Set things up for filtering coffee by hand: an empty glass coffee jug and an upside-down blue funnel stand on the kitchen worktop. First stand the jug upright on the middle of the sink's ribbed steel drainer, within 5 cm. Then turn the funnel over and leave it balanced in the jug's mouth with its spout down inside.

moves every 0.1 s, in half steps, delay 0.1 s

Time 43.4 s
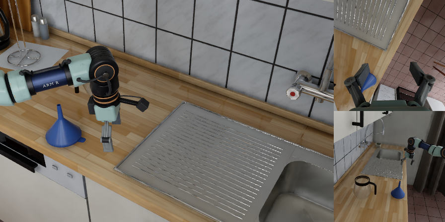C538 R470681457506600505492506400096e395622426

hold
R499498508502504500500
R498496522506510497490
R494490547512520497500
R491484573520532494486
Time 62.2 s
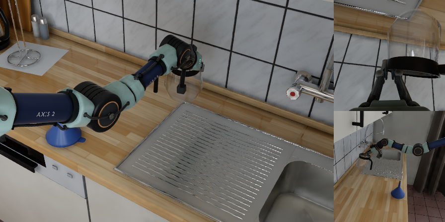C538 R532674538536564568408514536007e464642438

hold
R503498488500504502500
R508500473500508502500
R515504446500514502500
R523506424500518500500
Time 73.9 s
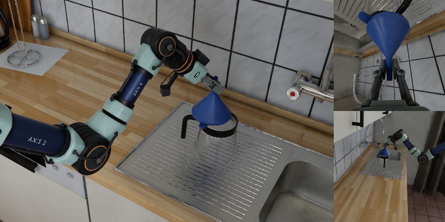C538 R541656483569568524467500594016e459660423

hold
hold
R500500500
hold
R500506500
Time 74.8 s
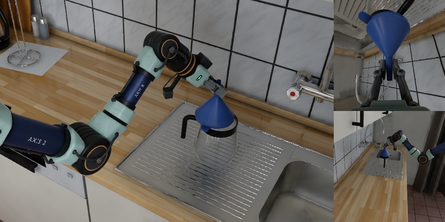C538 R542659483570568523468500595016e458661422

R500516500
R500510500500500502500
hold
hold
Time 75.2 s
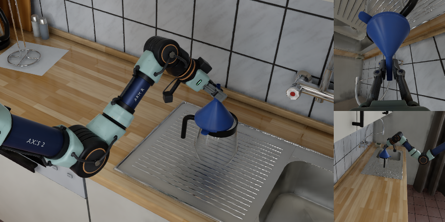C538 R542661483569568523468500595016e458662422

hold
R500500500500500500520
hold
hold
hold
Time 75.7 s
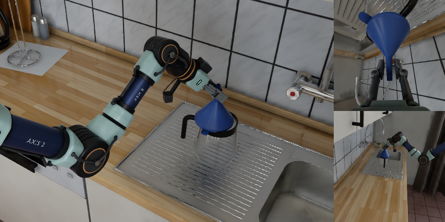C538 R542661483569568523468500595036e457662422

hold
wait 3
R490500497502502500500
R475500492504502500500
R452502484508504497500
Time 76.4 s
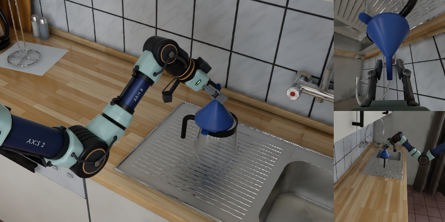C538 R540661482569568524469499595036e456663421

R438502478516506497500
R437510468530508497500
R446520457546510498500
R459526448560512498500
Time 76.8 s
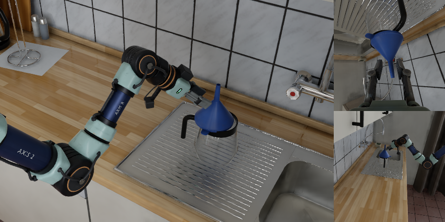C538 R528663476572561533473481594036e446673411

R465532443570514499500
R473534446574512501500
R480536454575508503497
R486538459575506507500
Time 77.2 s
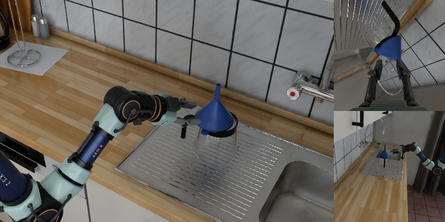C538 R522670465574541553482436575036e430683390

R493538469573502511493
R502542476574498515500
R508544481572494517500
R512542483566494516500
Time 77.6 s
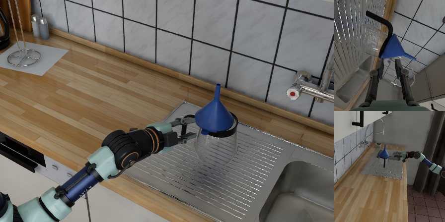C538 R522678461570518569491406534029e419684380

R513536485556494515497
R511528489541496512500
R509520493531496507500
R504510498516498504500
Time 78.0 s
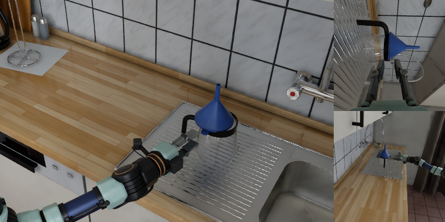C538 R524684458567502575499400503026e418684379

hold
hold
hold
hold
R507500507
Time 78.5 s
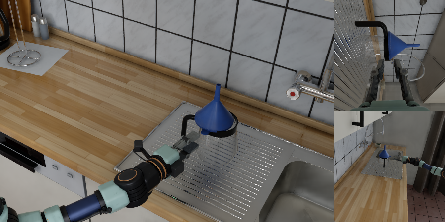C538 R525685458566501575500400501026e418685379

R516500517
R527498528502500498500
R529498531
R527500530
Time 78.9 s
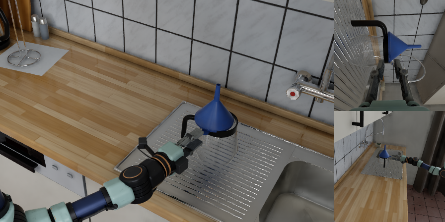C538 R529684463566499575499400500026e423684382

R520502522
R511502513
hold
hold
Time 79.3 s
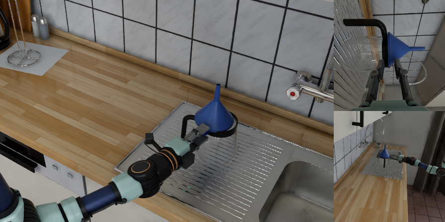C538 R532684466566499575499400500026e427684384

hold
hold
R500500500500500500474
hold
hold
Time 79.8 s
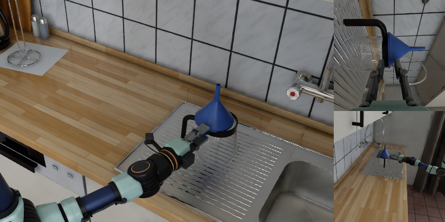C538 R532685466566500575499400500022e427684384

hold
hold
hold
hold
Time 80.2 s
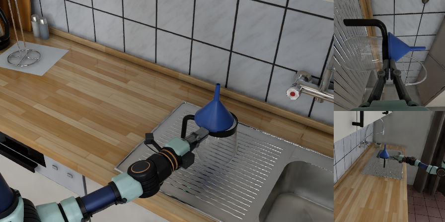C538 R532685466566500575499400500001e427684384

hold
R500482498495500494500
R500462498487500487500
R500444500473500472500
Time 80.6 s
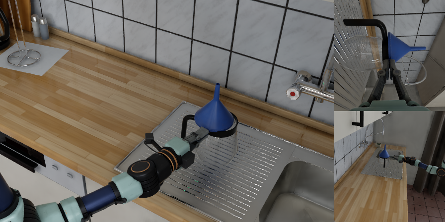C538 R532682466566500575497400502001e427684384

R500436502462500457500
R500436504451500446500
R500442504446500439500
R498446504444500437500
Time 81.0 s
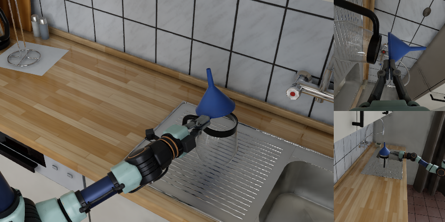C538 R532670466566500575467411530001e428684385

R498450504444500437500
R496452504442500437500
R497454506442500437500
R495460507442500437500
